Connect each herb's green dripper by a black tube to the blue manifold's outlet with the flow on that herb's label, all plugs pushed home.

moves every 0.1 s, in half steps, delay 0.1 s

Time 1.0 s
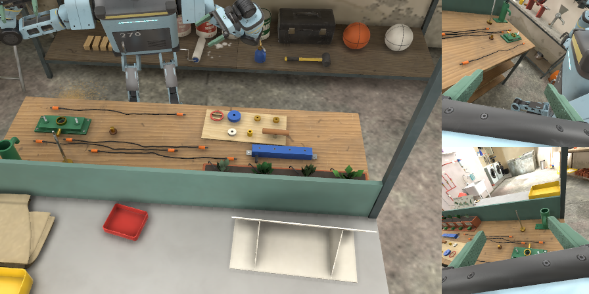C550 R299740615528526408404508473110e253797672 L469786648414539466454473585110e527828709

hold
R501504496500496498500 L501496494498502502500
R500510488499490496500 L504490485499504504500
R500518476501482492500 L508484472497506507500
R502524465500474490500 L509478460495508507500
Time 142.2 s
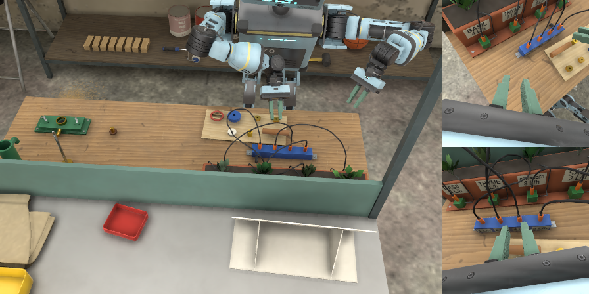C550 R543812552506559419401496490021e468751594 L613796551456582463436500577021e691769625

R420458546523472506500e377472577
R412470543521474507500e371510578
R406476542519474505500e374532586
R405482540519474505500e383544591
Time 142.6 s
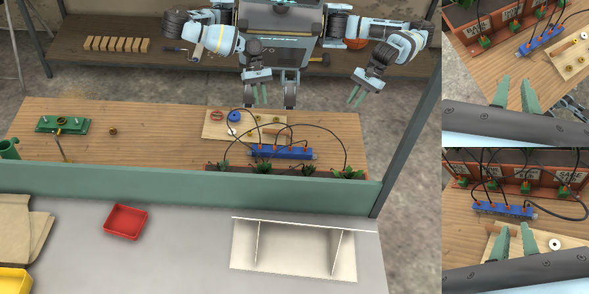C550 R526802562518571432405494469021e443745610 L613796551456582464436500577021e691769625

R403484541519474505500e398552594
R401488539519476507500e416552593
R401488537519478507500e432544592
R403490537517478505500
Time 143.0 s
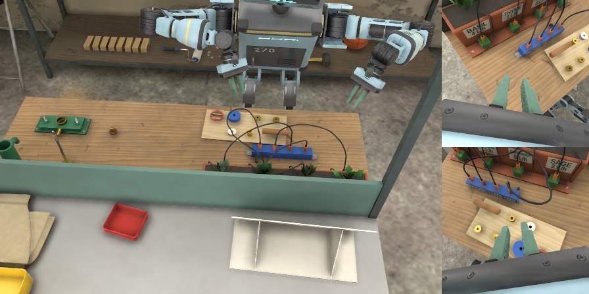C550 R505799571526581447413496451021e420756630 L613796551456582463436500577021e691769625

R410492533517478505500e458548574
R429496526513484506500e476536549
R452496516509488505500
R475498508
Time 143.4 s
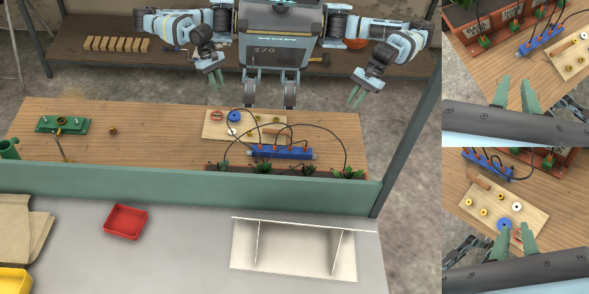C550 R486797579530587461421500438021e411765646 L613796551456582463436500577021e691769625

hold
hold
hold
hold
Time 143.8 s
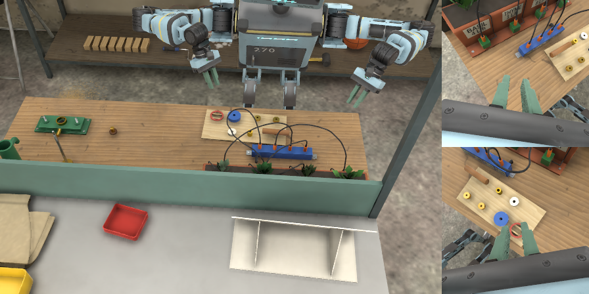C550 R483797580530588464423500436021e410766649 L613796551456582463436500577021e691769625

hold
hold
hold
hold
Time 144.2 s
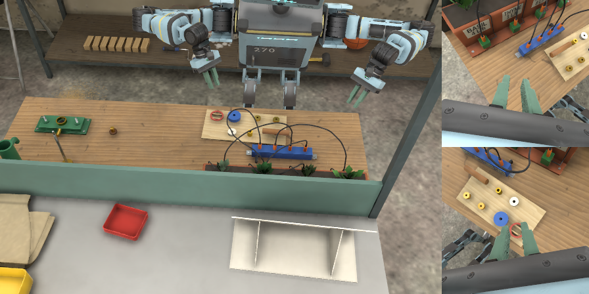C550 R483797580530588464423500436021e410766648 L613796551456582463436500577021e691769625

hold
